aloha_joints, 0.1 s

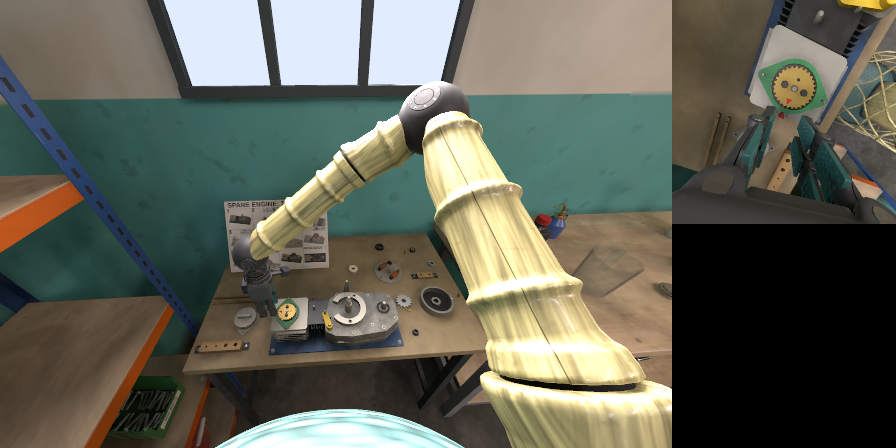R joints 117 1 55 112 -73 -50 -1, 545 174 949, 0 0 -100, -99 -11 0, 30. Torso joints 714. Camera 137 -6 1575, 79 -6 -61, -7 -100 0
[2.043, 0.024, 0.953, 1.951, -1.266, -0.878, -0.015, 0.27, 0.714]

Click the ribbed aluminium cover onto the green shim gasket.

[2.004, -0.054, 0.976, 1.829, -1.223, -0.898, 0.000, 0.27, 0.713]
